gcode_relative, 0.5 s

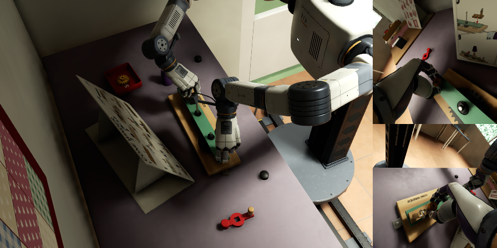R 524 -115 79, 0 0 -100, -62 79 0, 20, tips 14 27 124, 24 62 125, 6 61 125, -10 43 56, -22 42 50. L 525 159 70, 0 0 -100, -41 -91 0, 20, tips 15 -27 125, 24 -63 126, 6 -62 125, -10 -43 56, -22 -41 51. Base. Camera 867 853 1252, -19 -57 -80, -92 39 -6

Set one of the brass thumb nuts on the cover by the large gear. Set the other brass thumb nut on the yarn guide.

T1 G91 G1 X-0.1 Y0.0 Z0.1 A0.0 B0.0 C0.0 S37.1
T1 M100 (thumb) 0.3 -8.6 0.6
T1 M100 (index) 0.3 11.5 0.4
T1 M100 (middle) 0.0 13.0 0.6
T1 M100 (ring) 0.1 -2.0 6.0
T1 M100 (little) -0.2 -1.0 3.8
T2 G91 G1 X0.0 Y0.0 Z0.0 A0.0 B0.0 C0.0 S36.0
T2 M100 (thumb) -1.2 8.2 0.6
T2 M100 (index) -0.3 -11.5 0.4
T2 M100 (middle) 0.0 -11.1 0.6
T2 M100 (ring) 0.4 1.2 4.8
T2 M100 (little) -0.2 0.7 4.3
